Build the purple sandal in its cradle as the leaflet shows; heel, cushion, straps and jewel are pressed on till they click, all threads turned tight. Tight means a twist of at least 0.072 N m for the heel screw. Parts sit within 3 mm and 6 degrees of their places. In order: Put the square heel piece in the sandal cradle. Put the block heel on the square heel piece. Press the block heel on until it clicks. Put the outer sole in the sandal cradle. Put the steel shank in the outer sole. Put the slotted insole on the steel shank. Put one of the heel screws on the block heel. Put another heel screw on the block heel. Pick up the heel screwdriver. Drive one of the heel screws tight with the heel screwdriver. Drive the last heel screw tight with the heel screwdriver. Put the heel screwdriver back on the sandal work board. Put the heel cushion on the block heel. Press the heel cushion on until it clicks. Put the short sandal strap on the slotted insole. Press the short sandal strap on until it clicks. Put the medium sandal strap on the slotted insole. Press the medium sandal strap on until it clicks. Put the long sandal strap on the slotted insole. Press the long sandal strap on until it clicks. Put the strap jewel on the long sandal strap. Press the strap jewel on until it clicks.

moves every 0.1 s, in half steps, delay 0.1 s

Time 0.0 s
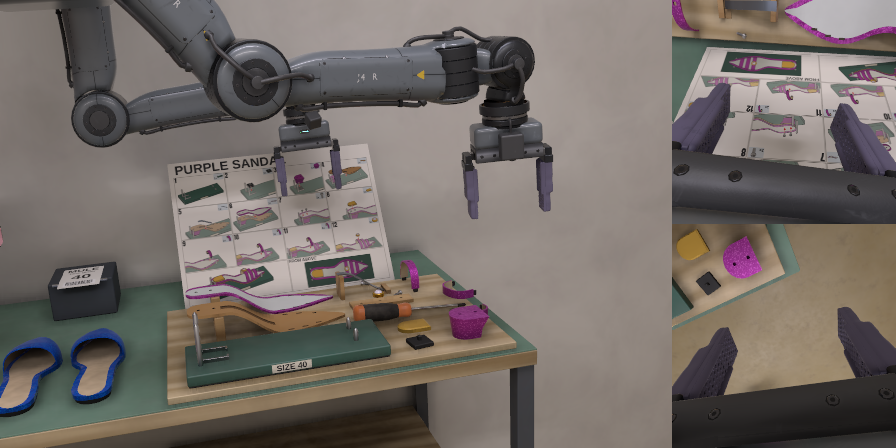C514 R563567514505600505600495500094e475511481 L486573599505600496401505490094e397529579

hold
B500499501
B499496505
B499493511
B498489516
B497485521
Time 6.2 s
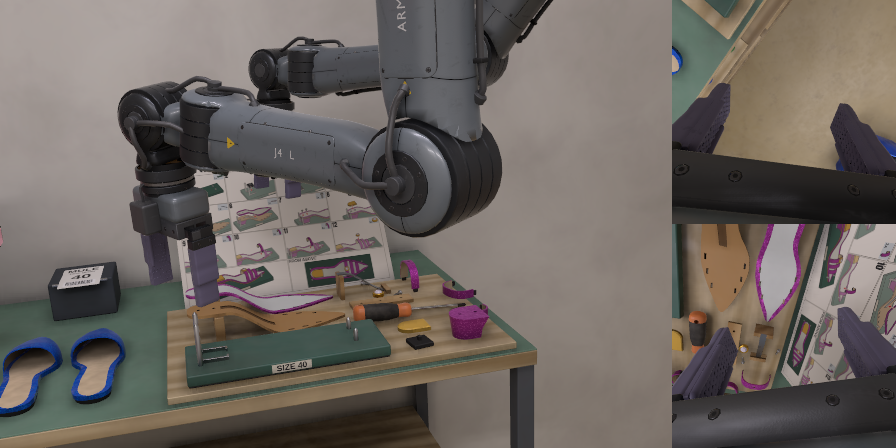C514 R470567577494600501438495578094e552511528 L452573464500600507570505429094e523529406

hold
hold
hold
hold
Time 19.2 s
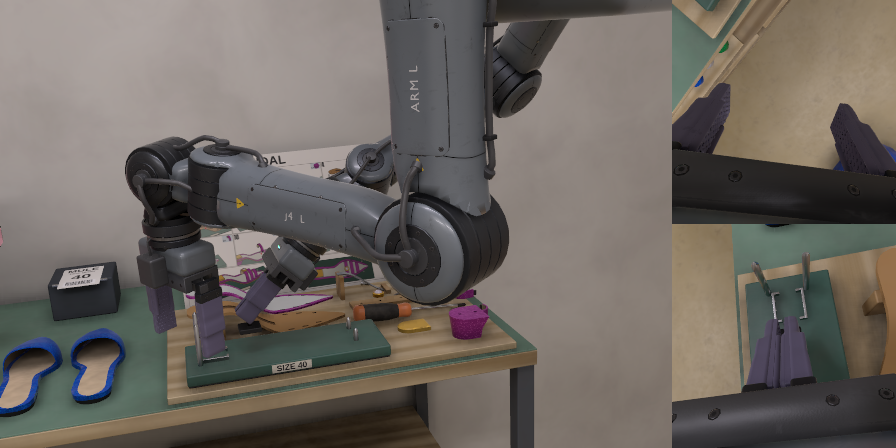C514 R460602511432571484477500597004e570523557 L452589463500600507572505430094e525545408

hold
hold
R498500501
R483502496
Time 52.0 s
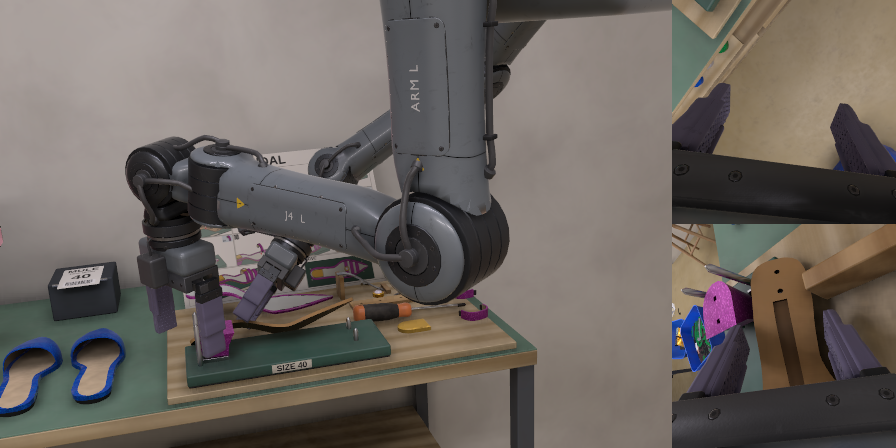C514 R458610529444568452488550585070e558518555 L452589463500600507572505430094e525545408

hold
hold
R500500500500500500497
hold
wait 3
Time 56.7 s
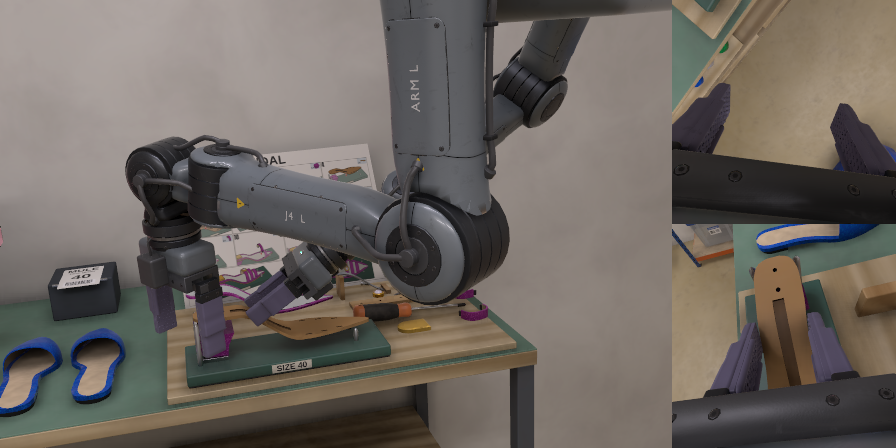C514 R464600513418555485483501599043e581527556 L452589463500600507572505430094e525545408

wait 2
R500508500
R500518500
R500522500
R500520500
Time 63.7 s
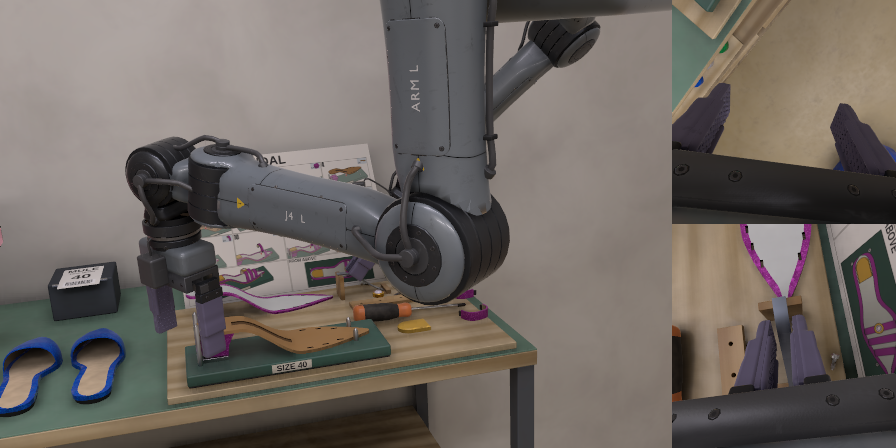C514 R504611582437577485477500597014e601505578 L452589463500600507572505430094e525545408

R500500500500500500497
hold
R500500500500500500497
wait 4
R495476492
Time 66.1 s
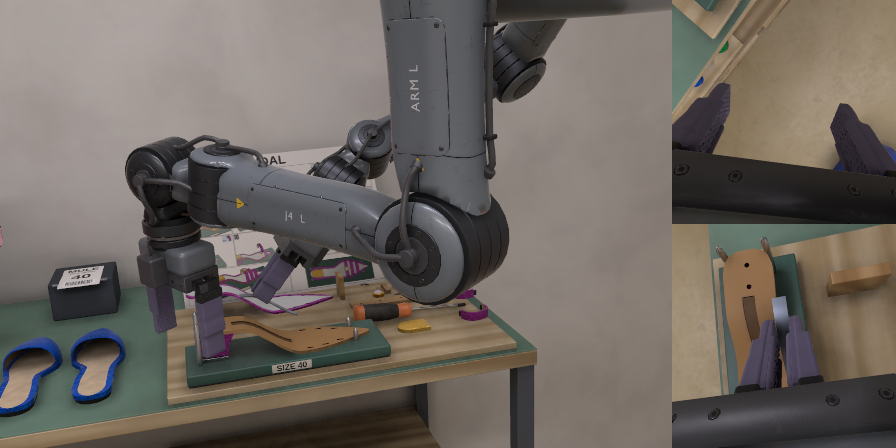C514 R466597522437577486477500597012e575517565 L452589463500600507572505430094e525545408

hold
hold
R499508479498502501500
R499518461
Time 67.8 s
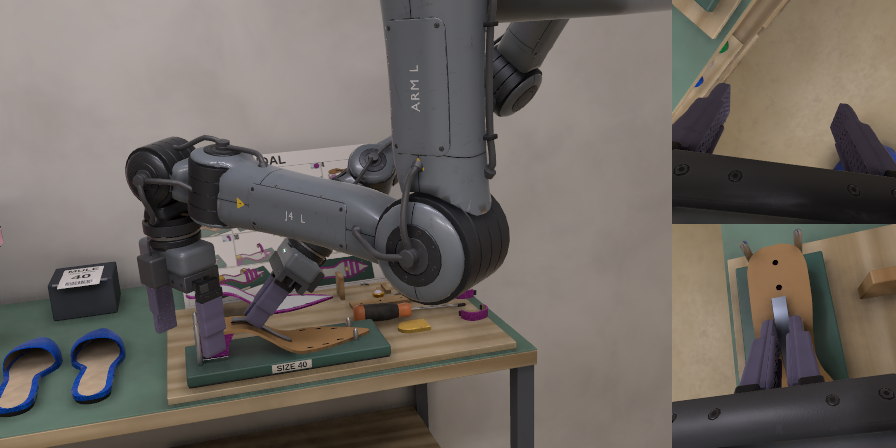C514 R464604513435575487479499598012e571522558 L452589463500600507572505430094e525545408

R499500498500500500510
hold
R500500500
hold
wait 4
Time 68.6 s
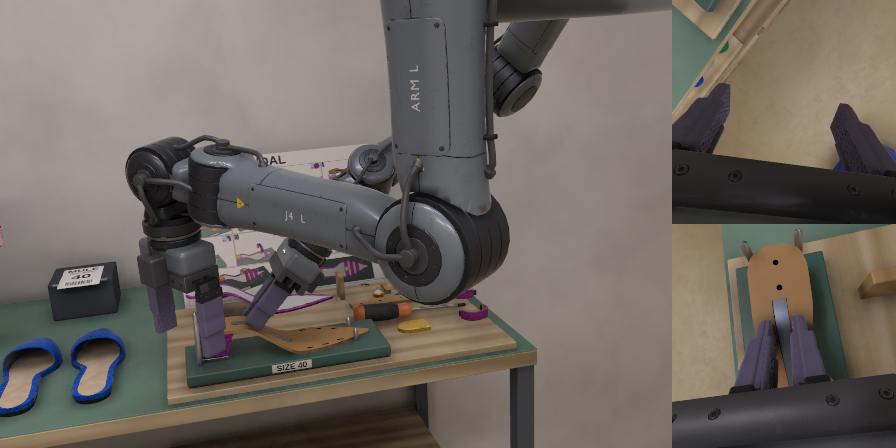C514 R464604513435575486479499598022e571522558 L452589463500600507572505430094e525545408

R500496500500500500522
R503476501
R507456503
R509452504
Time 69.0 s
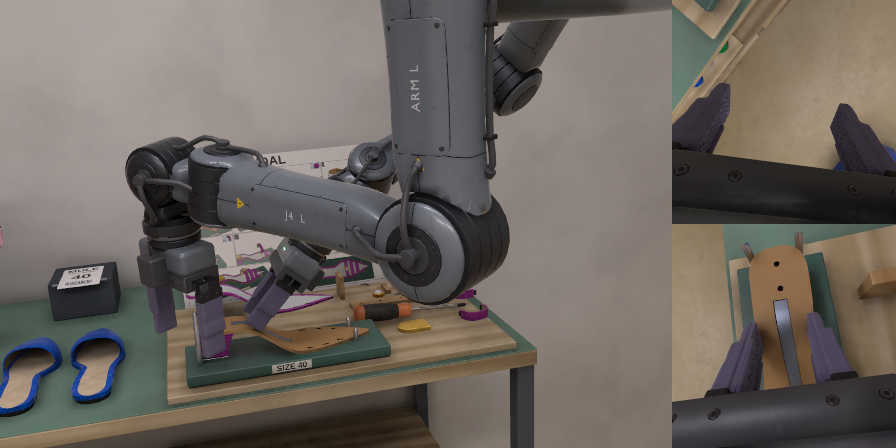C514 R464601513435575486479499598044e572522559 L452589463500600507572505430094e525545408

R508460502
R506478501
hold
hold
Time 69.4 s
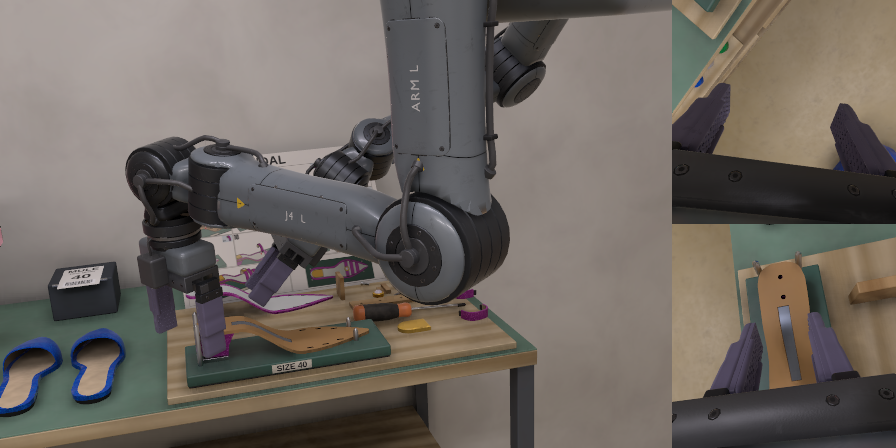C514 R466593514435575486479499598044e574519563 L452589463500600507572505430094e525545408

hold
R492502529500500500540
R484506560500502500540
R479506582501504497540
R477506590501502497540
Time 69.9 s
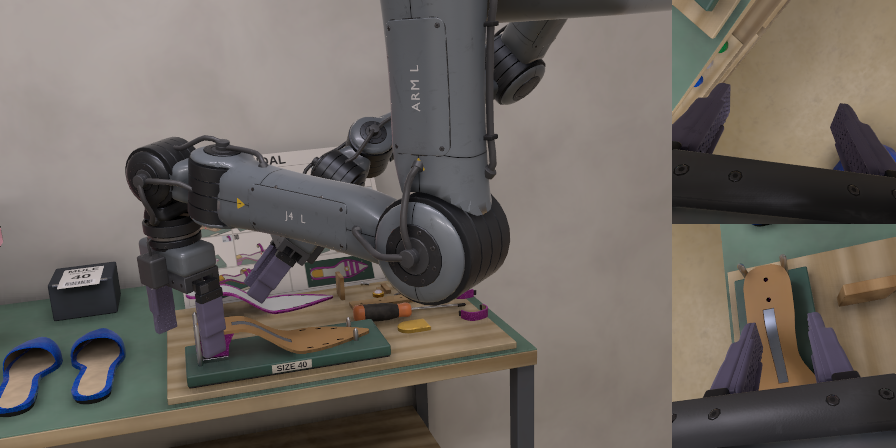C514 R464594520435575487479499598045e574518565 L452589463500600507572505430094e525545408

R475508594499502498533
R476508596499504498500
R476506593
R476506593500502500500
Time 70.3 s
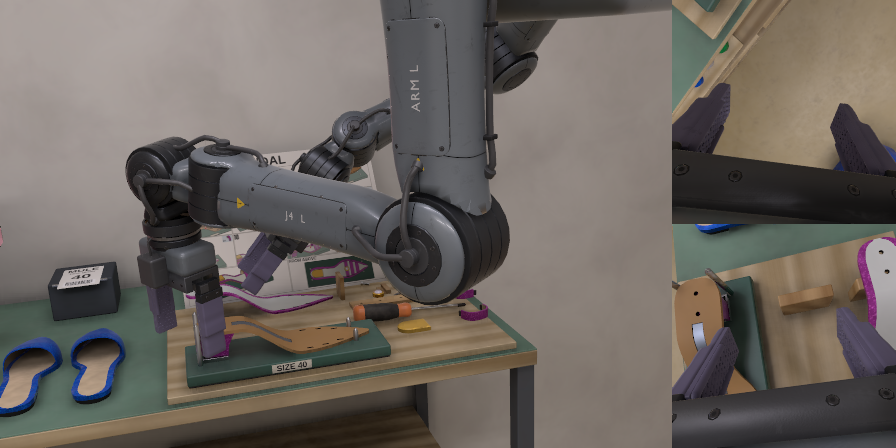C514 R459595541436576488482500598092e572514568 L452589463500600507572505430094e525545408

R475506594500504500500
R477508590501504497500
R480506577
R485504555500502500500
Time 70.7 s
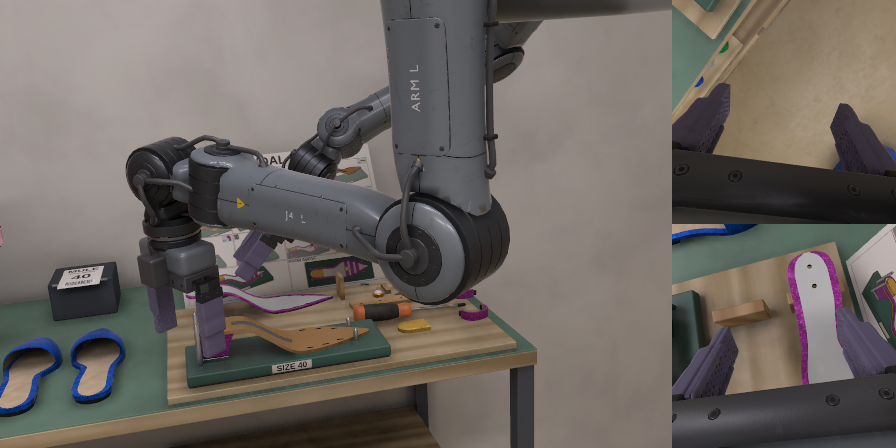C514 R454597562436576490484500599092e566510568 L452589463500600507572505430094e525545408

R494502528
hold
R500500500
hold
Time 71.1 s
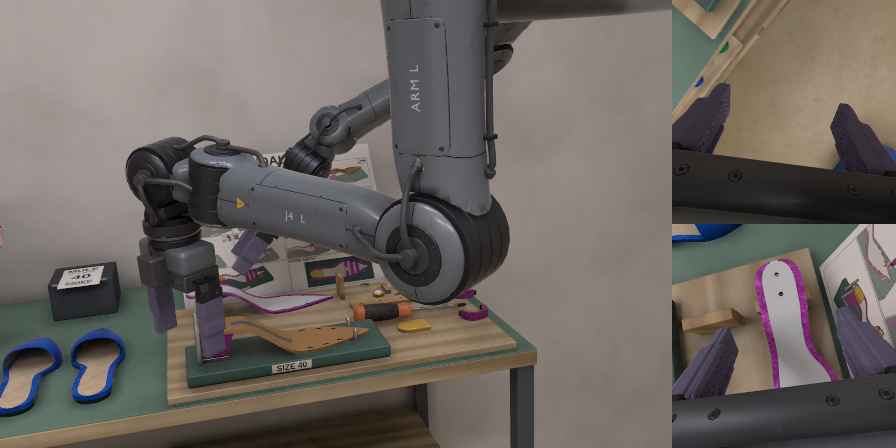C514 R452597569436576490485500599092e562509567 L452589463500600507572505430094e525545408

R500504500500500500478
R494522499
R492540498500498500500
R490550495
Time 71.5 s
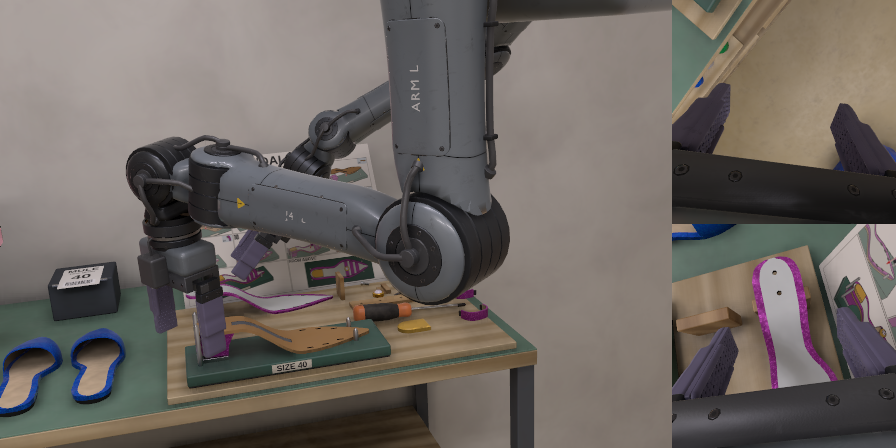C514 R451601569436576490484500599088e561509566 L452589464500600507572505430094e525545408

R488550496502498499500
R491540496
R494526499500498500500
R501514502
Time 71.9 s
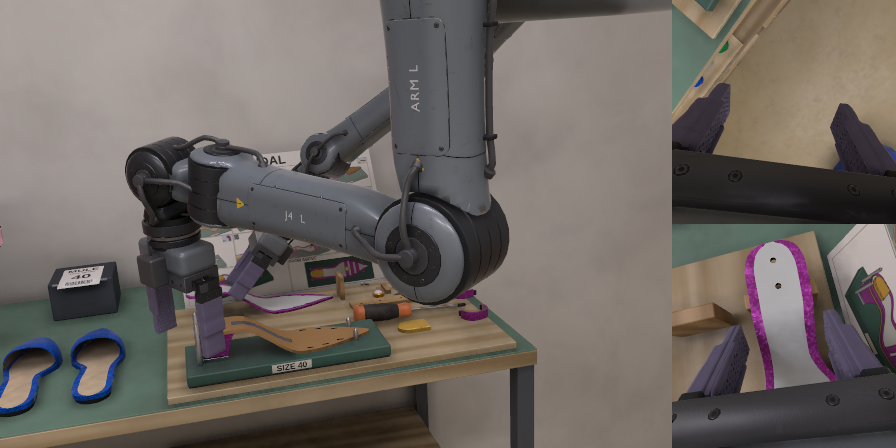C514 R449610568437577489483500598070e552512557 L452589463500600507572505430094e525545408

hold
hold
R500500500500502500497
hold
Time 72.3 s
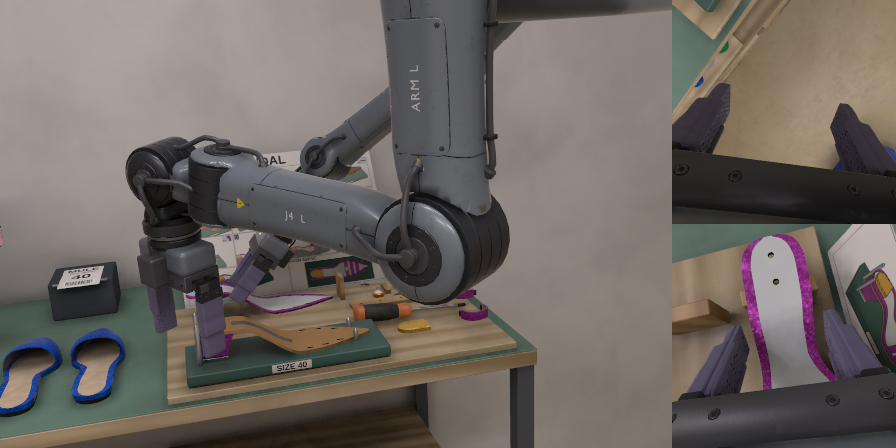C514 R449611569437577489482500598070e550512555 L452589463500600507572505430094e525545408

hold
hold
R500500500500498500497
hold
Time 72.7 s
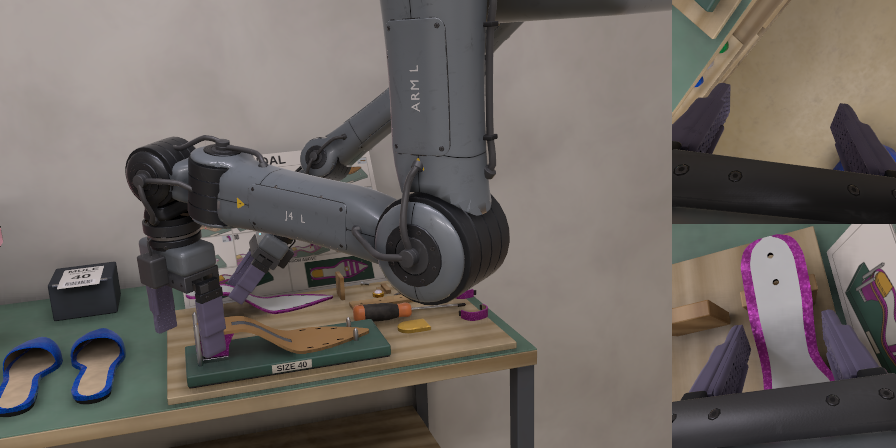C514 R449611568437577489483500599064e550513555 L452589463500600507572505430094e525545408

R497500499500500500497
R500500500
R500500500500500500497
R501500502
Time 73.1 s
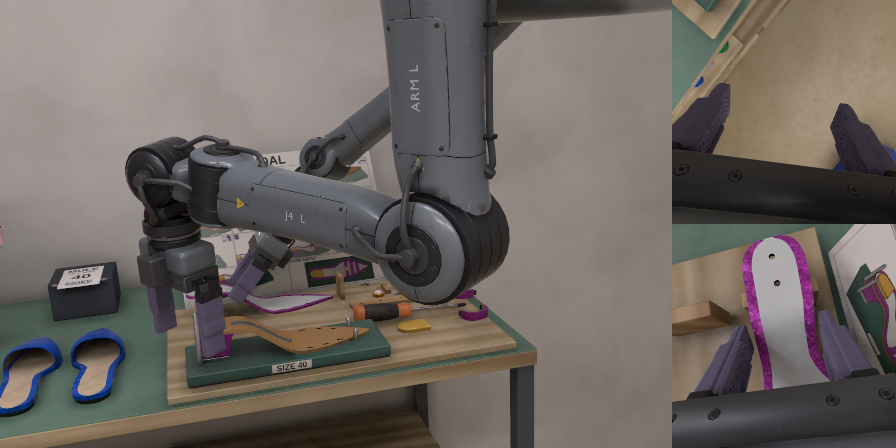C514 R449611568437577489482500598058e550512555 L452589463500600507572505430094e525545408

R499500498500500500497
R500500500
R500500500500500500497
hold
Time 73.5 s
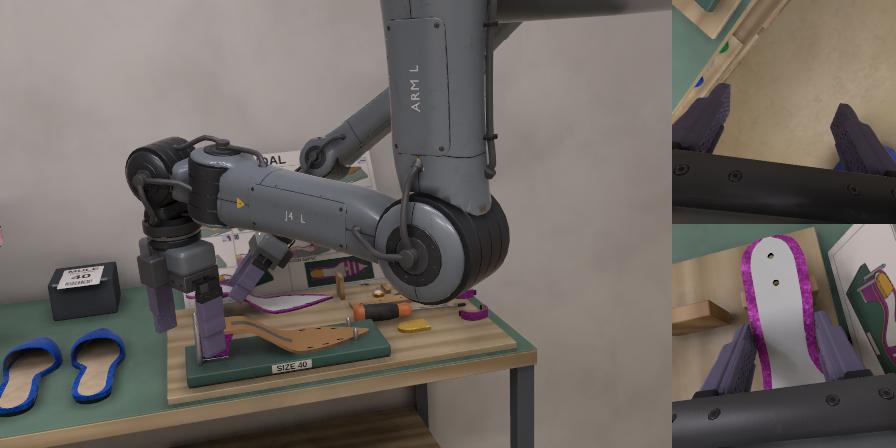C514 R449611568437577489482500598054e550512554 L452589463500600507572505430094e525545408

hold
R500500500500500500497
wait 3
R500500500500500500497
hold
hold
R500466500
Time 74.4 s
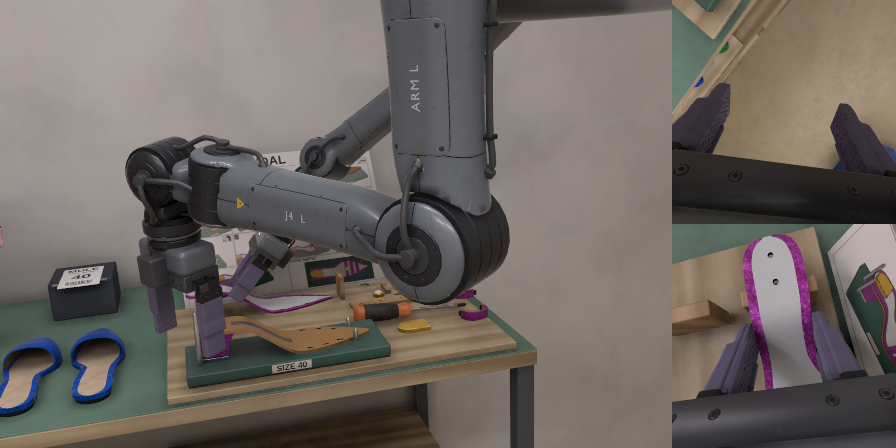C514 R449611568437577489482500598051e550512554 L452589463500600507572505430094e525545408

R501432494
R510416479
R519418448
R526436422
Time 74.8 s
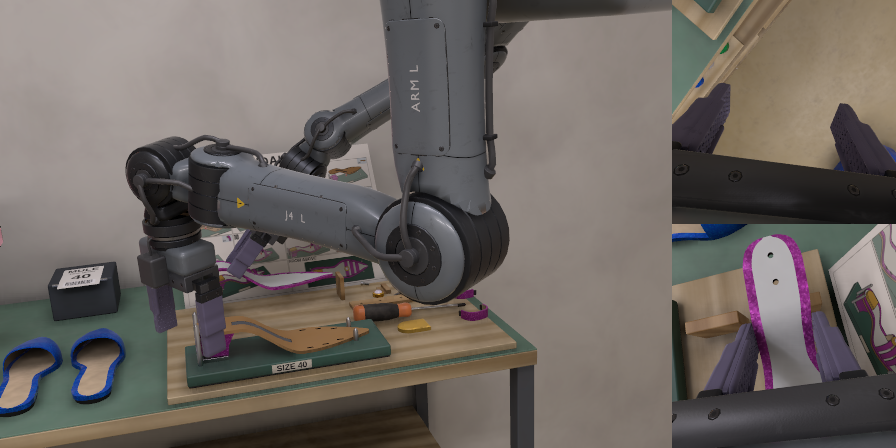C514 R450597565437577489483500598051e559509565 L452589464500600507572505430094e525545408

R530456410
R534476400
R536492399
R534510400
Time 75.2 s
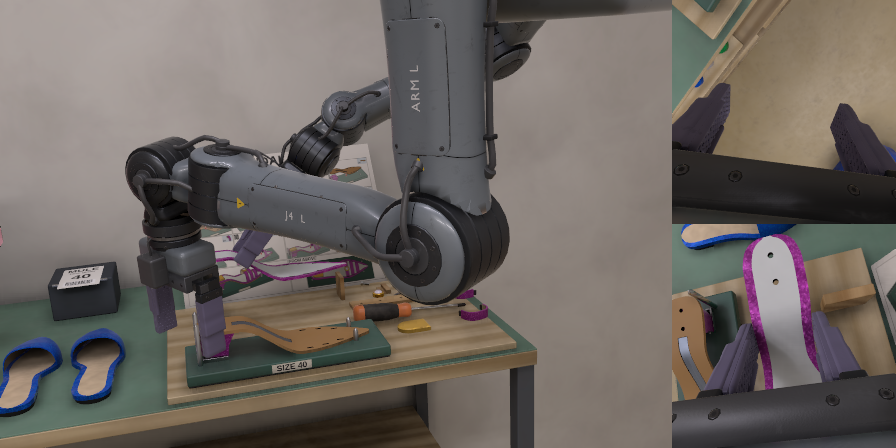C514 R458588544437577489483500598051e570509571 L452589464500600507572505430094e525545408

R531526407
R524538426
R518540450
R508524476
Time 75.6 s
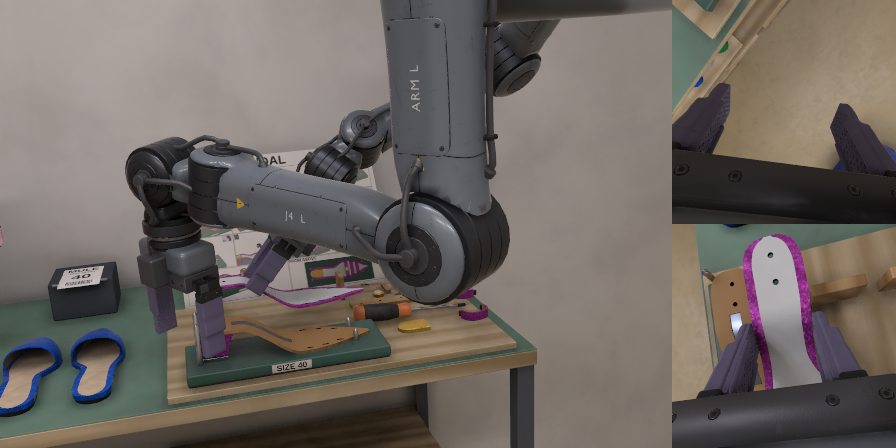C514 R464595526437577489483500598051e573515567 L452589463500600507572505430094e525545408

R502508492
hold
hold
R501500483500502500500
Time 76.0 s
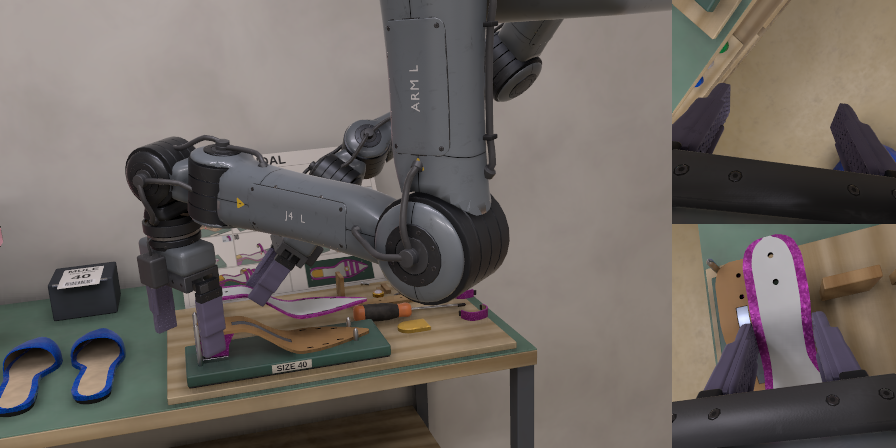C514 R464597524437577489482500598051e573517565 L452589463500600507572505430094e525545408

R501502464
R501504452
R500504455
R500510469
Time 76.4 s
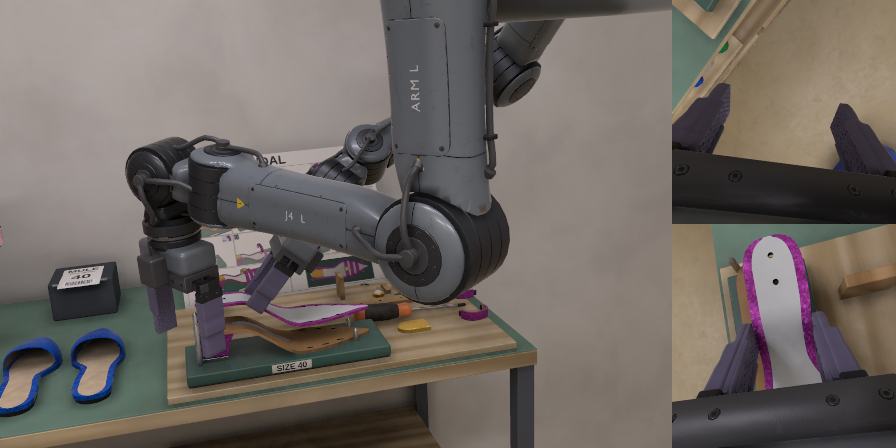C514 R465598516437577489483500599051e572519563 L452589463500600507572505430094e525545408

R499516484
R501512494
hold
hold
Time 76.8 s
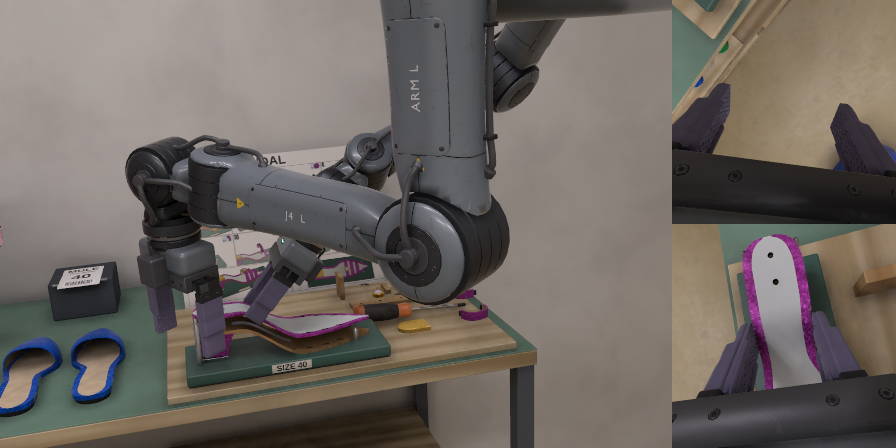C514 R465600513437577489483500599051e571521560 L452589463500600507572505430094e525545408

hold
R500508500
R500516500
R500520500
R500518500
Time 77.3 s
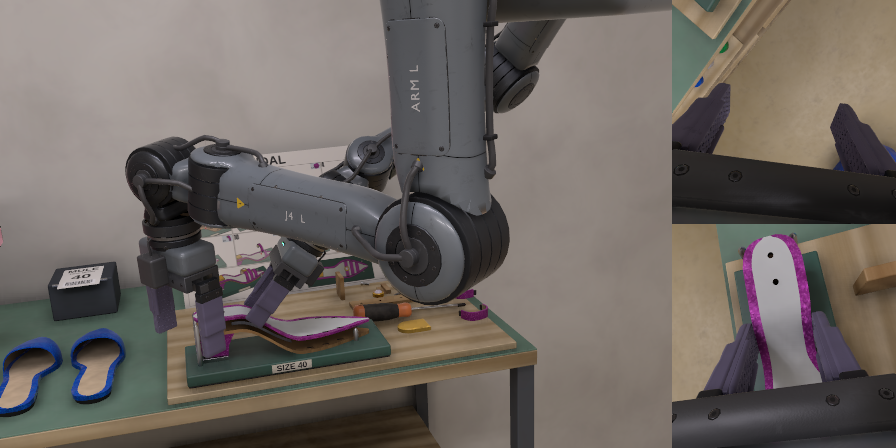C514 R465602513437577489483500599051e570521559 L452589463500600507572505430094e525545408

R500510500
hold
hold
R499500498500500500515
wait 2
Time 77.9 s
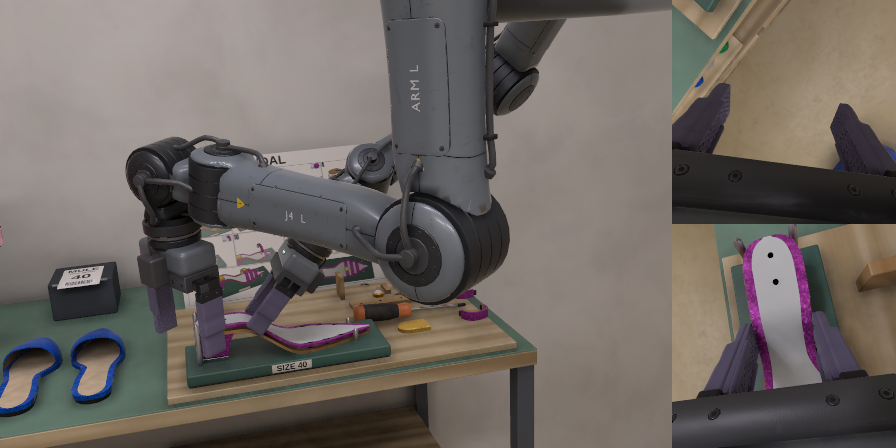C514 R465604513437577489483500599051e570522558 L452589463500600507572505430094e525545408

hold
hold
R500500500
hold
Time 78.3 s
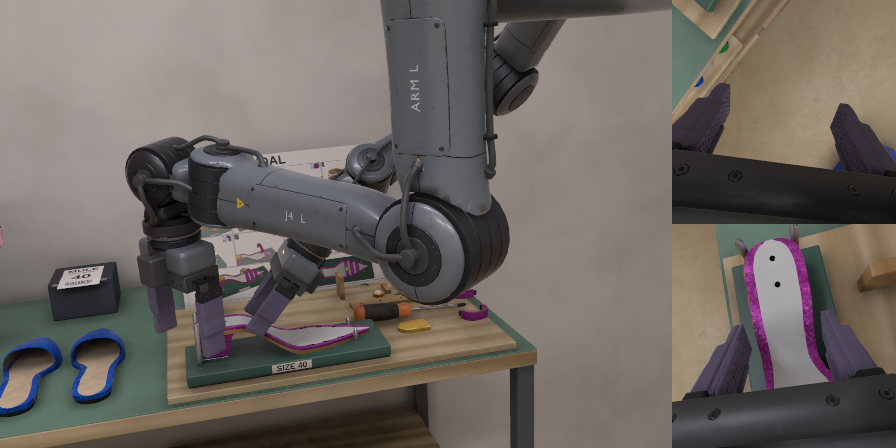C514 R464604513437577489483500599066e570522558 L452589463500600507572505430094e525545408

hold
R503474501
R508448502
R510442505
R512452504e518490517
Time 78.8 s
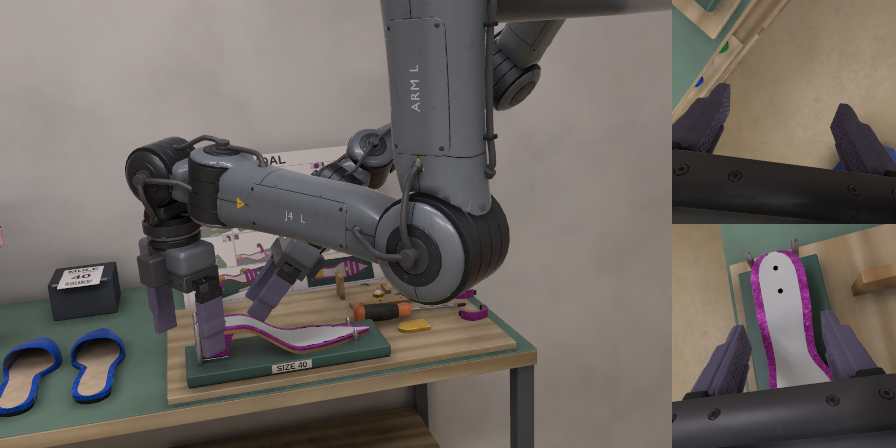C514 R466597513437577489483500599066e571520561 L452589463500600507572505430094e525545408

R506472501
R502492499
hold
R500500500
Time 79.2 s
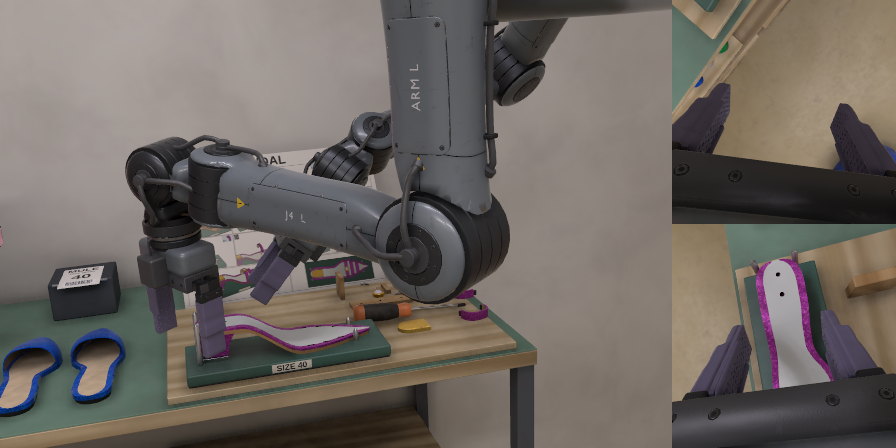C514 R467592514437577489483500599066e574519563 L452589463500600507572505430094e525544408

R503500505499500498497
R513498527500502493500
R524498556500506486500
R535500577502506480500
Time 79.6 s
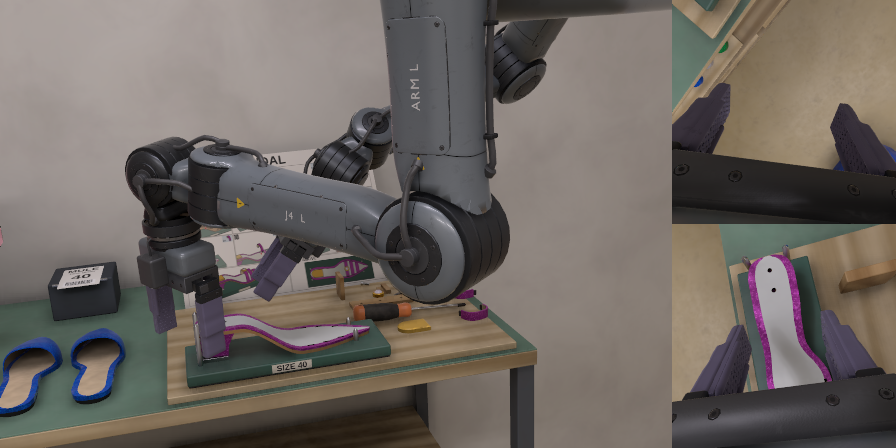C514 R469591518439579490485501599065e575518565 L452589463500600507572505430094e525544408

R540504586501506478497
R541508588501508478500
R541512590501508476497
R541514590501508476500
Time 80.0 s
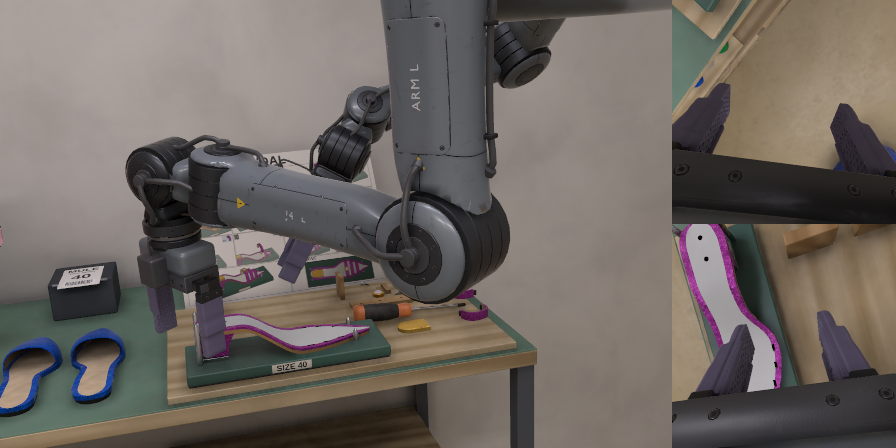C514 R478592537452588494490502600057e578512571 L452589463500600507572505430094e525544408

R541514590502508477497
R542518589501508476500
R541518588501508476497
R541518588502506477500
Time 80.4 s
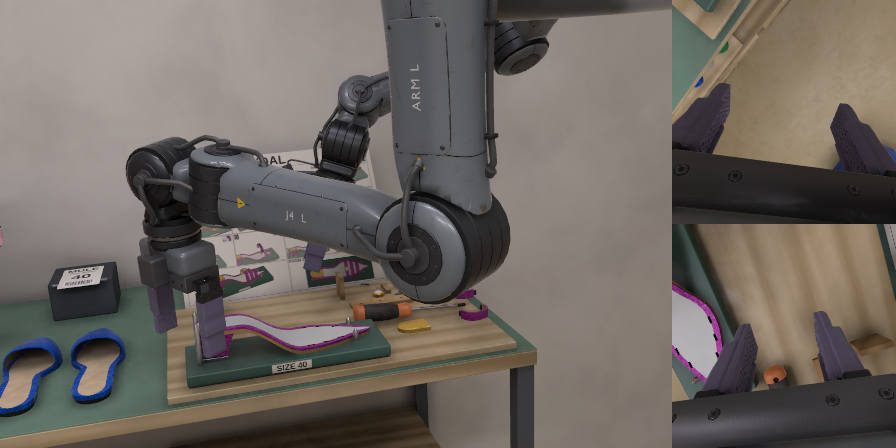C514 R487596557469595497497503600051e579507575 L452589463500600507572505430094e525544408

R541520588501506478497
R541524588501508478500
R538524587502508477497
R539526584502508477500
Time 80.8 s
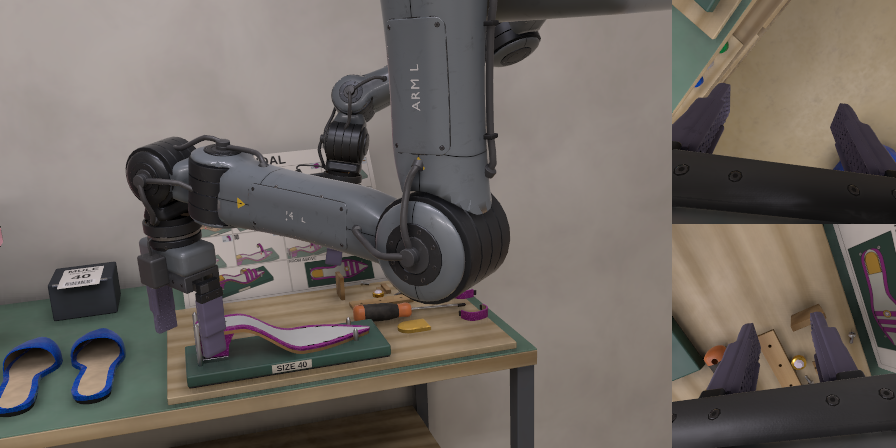C514 R497601577485599498503502600045e576504576 L452589463500600507572505430094e525544408

R538528582501506478500
R533528567501506483500
R523522547501504487500
R513512525502502492500
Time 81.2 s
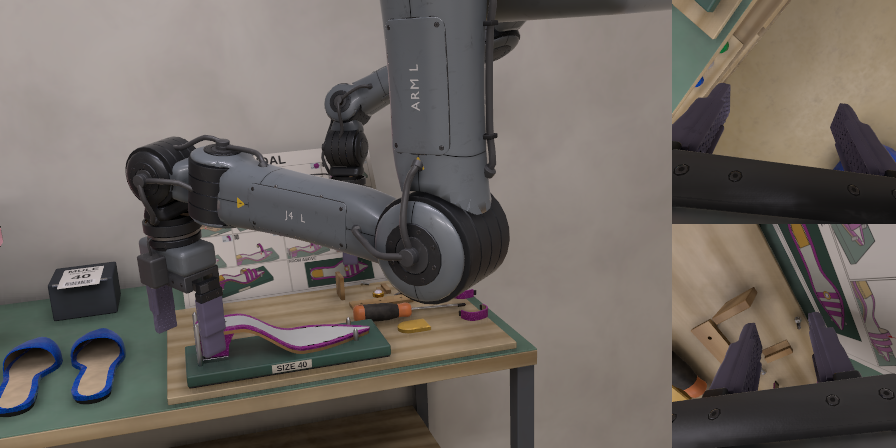C514 R504607593500600499508501600045e567502574 L452589464500600507572505430094e525544408

hold
R501502502
hold
hold
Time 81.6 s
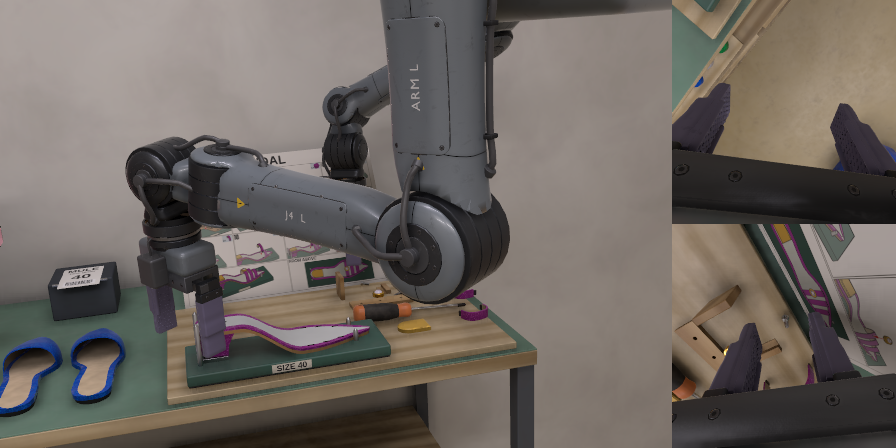C514 R505608595502600500509500600045e563502573 L452589463500600507572505430094e525544408

R500500500500500500470
hold
hold
hold
hold
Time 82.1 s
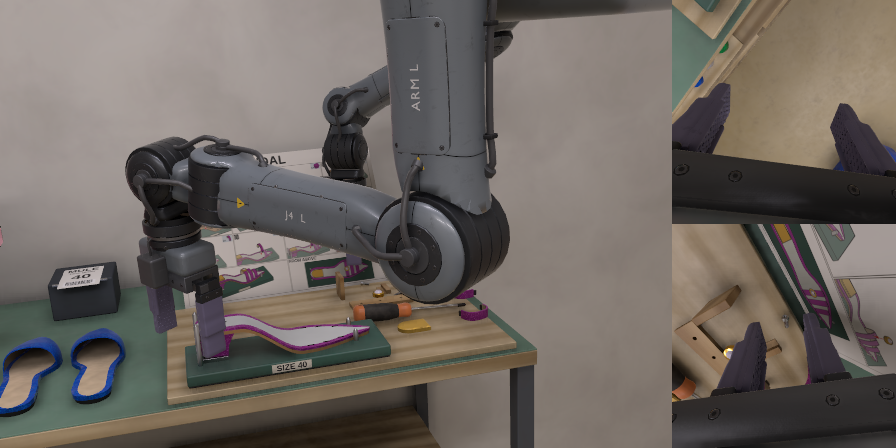C514 R505608595502600500509500600029e563502573 L452589463500600507572505430094e525544408

hold
R500502500
R500520500
R500538500
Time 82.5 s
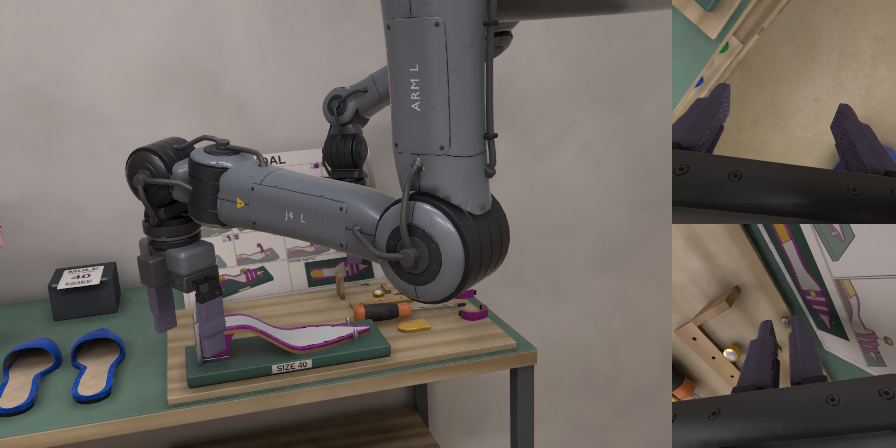C514 R505608595502600500509500600015e563502572 L452589464500600507572505430094e525544408

R499548498
R497548499
R500538500
R500524500
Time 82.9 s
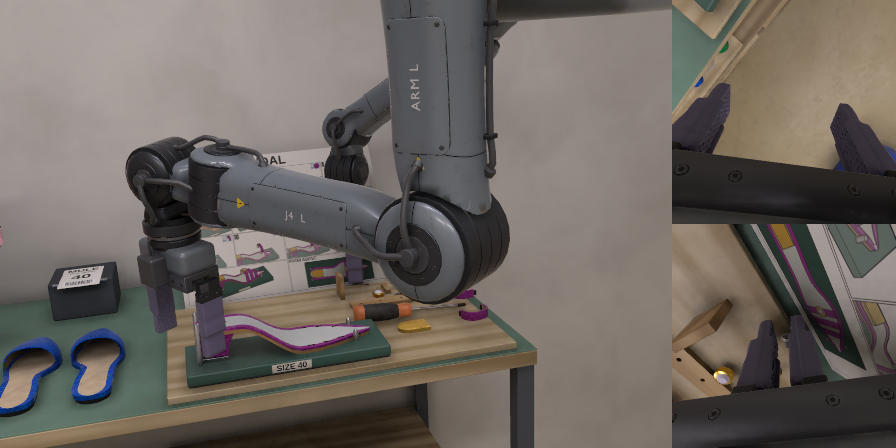C514 R505619595502600499509500600015e556506566 L452589463500600507572505430094e525544408

hold
R500502500
hold
hold
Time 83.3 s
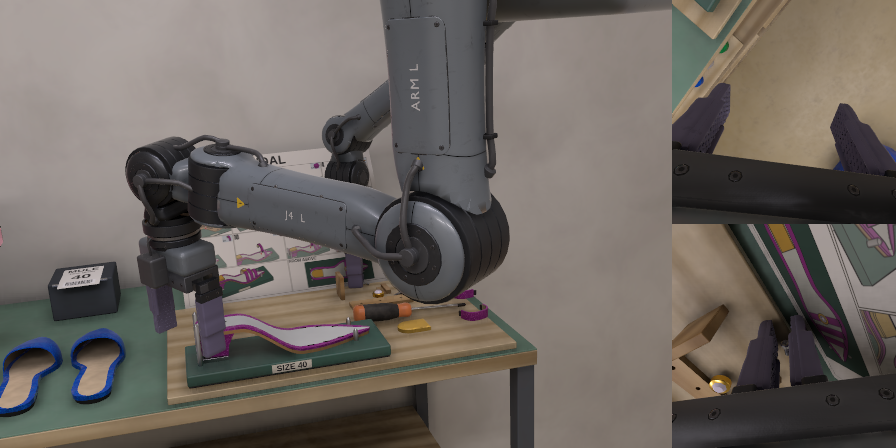C514 R505621595502600500509500600015e553507562 L452589464500600507572505430094e525544408

R502502499500500500485
hold
hold
hold
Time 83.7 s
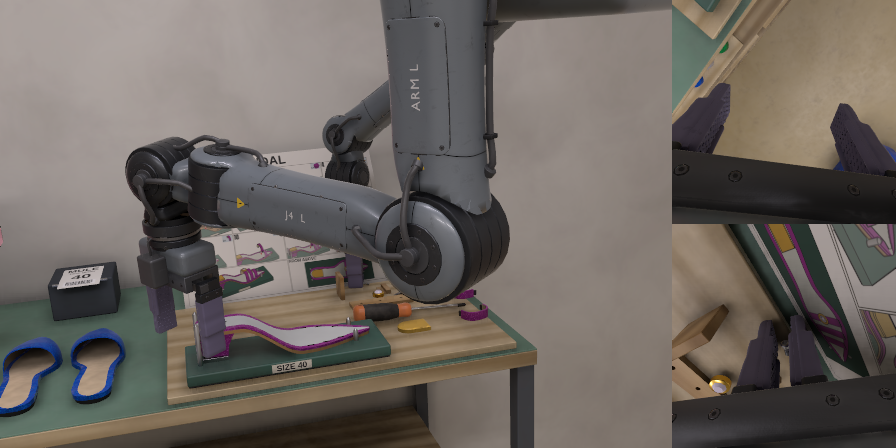C514 R505621595502600500509500600015e553507563 L452589463500600507572505430094e525544408

hold
hold
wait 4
L498500501
L494496509500504504500
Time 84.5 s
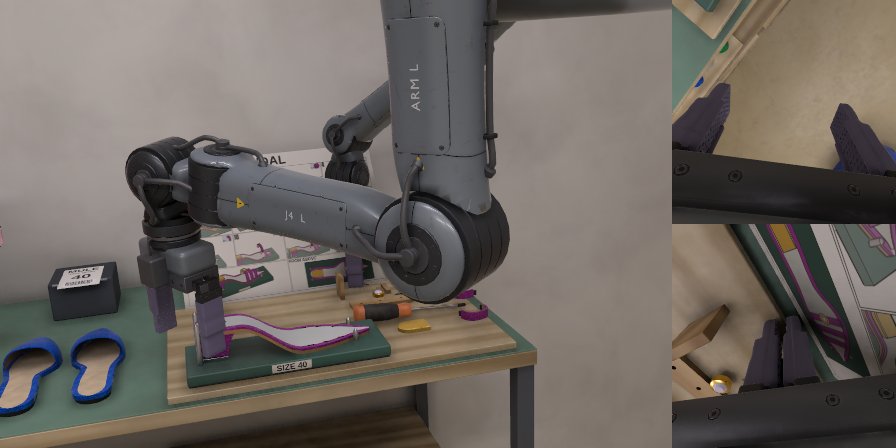C514 R505621595502600499508500600008e553507563 L452589463500600507572505430094e525544408

L484490524504510510500
L474482540505516516500
L465474557504524521500
L456464573507532529500
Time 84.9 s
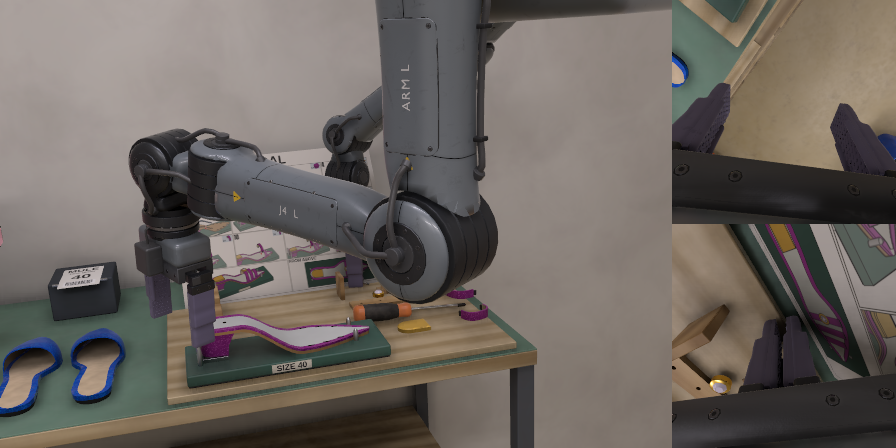C514 R505621595502600499508500600008e553507563 L447586470492599510564513424094e522544408

L452454589510538534500
L455444604510544539500
L457434619512550545500
L466424630512556549500
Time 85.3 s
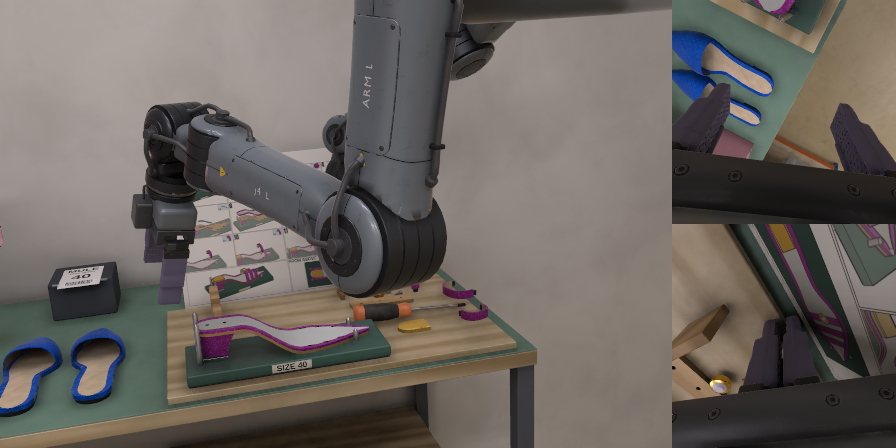C514 R505621595502600499508500600008e553507563 L437575492470593522531532410094e511544410

L482418637512560552500
L499416640511566555500e418478509
L520420639508572557500e415472509
L537432630506574558500e415464509
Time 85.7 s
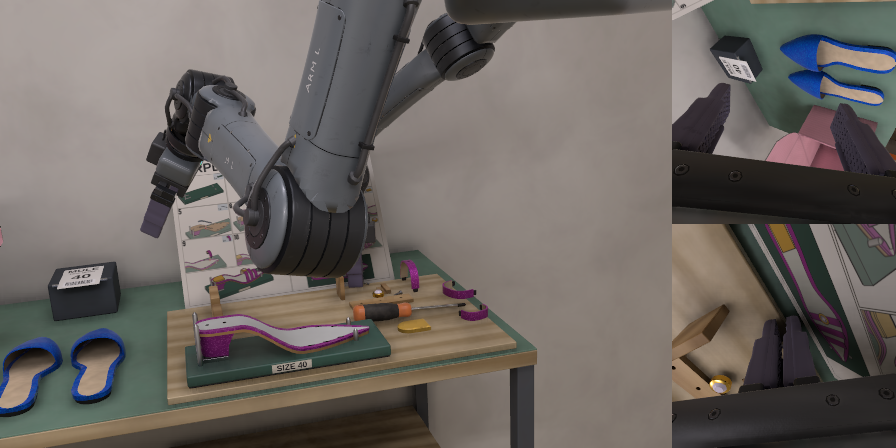C514 R505621595502600499508500600008e553507563 L435557522452574548472539412094e494540413

L559446619505578556500e416458506
L572468599500580552500e417452503
L584492577496582550500e418444505
L589516555491582546500e422438507
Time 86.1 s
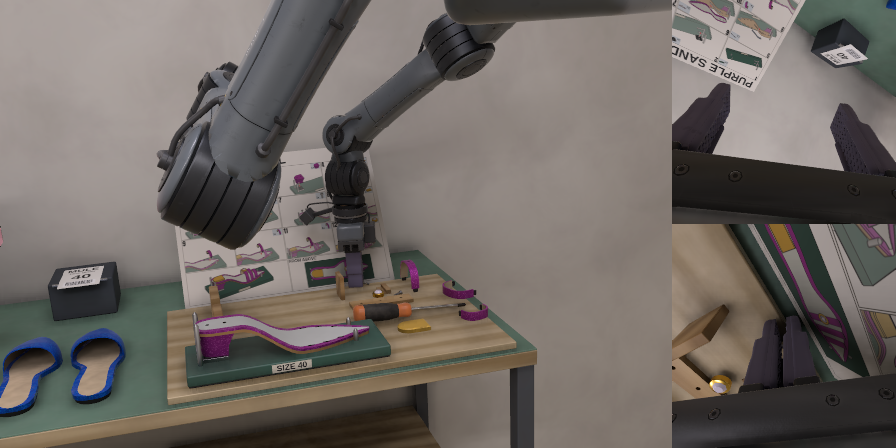C514 R505621595502600499508500600008e554507563 L448547546463554575416515448094e475531415

L592536534487580539500e429436514
L589552517483578532500e435434525
L581560501477574527500e445432537
L566562489473566524500e453430546
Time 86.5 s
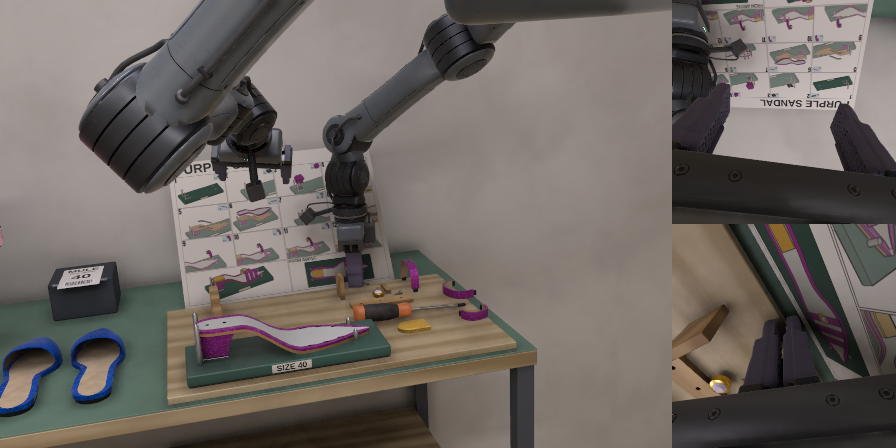C514 R505621595502600499508500600008e554507563 L468556553496557582401485505094e459517419

L552562477469560522500e460428553
L531560464466556521500e467428556
L506554454466550521500e473426555
L483546447463542521500e480426551
